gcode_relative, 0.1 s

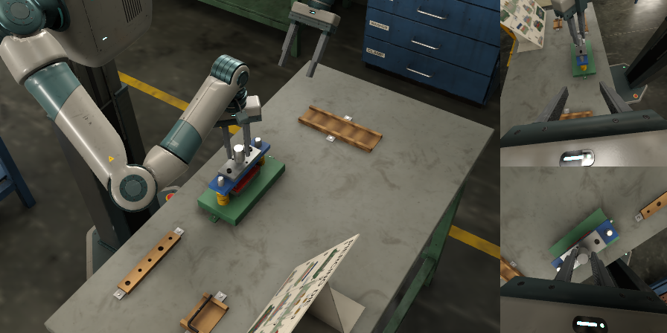R 450 3 148, 0 0 -100, -75 -66 0, 36. L 464 281 239, -2 -64 -77, -100 4 0, 79. Base. Camera 1090 -807 1214, -40 54 -74, 83 55 -6

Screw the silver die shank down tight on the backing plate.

T1 G91 G1 X0.1 Y-0.2 Z-0.4 A-0.1 B0.0 C11.4 S35.9
